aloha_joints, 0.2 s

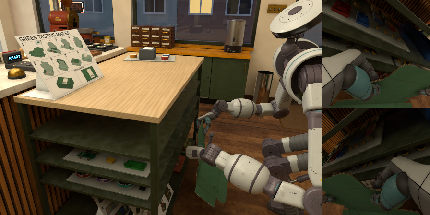R joints 33 34 -13 117 64 -49 43, 595 -97 487, -13 86 -49, 97 0 -25, 0, tips 21 46 153, 32 62 154, 6 66 155. L joints 31 34 -10 117 67 -50 41, 592 118 486, -12 -87 -48, -97 -1 25, 0, tips 21 -52 152, 29 -69 154, 6 -72 153. Torso joints 178. Base. Camera 469 1294 1240, 26 -88 -39, -96 -29 1
[0.541, 0.597, -0.180, 2.041, 1.164, -0.869, 0.711, 0.00, 0.021, -0.052, 0.152, 0.029, -0.069, 0.154, 0.006, -0.072, 0.153, 0.572, 0.590, -0.229, 2.048, 1.113, -0.862, 0.749, 0.00, 0.021, 0.046, 0.153, 0.032, 0.062, 0.154, 0.006, 0.066, 0.155, 0.178, 0.000, 0.000, 0.000]

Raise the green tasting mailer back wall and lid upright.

[0.537, 0.597, -0.193, 2.018, 1.172, -0.866, 0.703, 0.00, 0.025, -0.075, 0.142, 0.029, -0.051, 0.147, 0.006, -0.066, 0.151, 0.567, 0.592, -0.242, 2.026, 1.120, -0.854, 0.741, 0.00, 0.023, 0.071, 0.143, 0.029, 0.046, 0.146, 0.006, 0.061, 0.152, 0.202, 0.000, 0.000, 0.000]
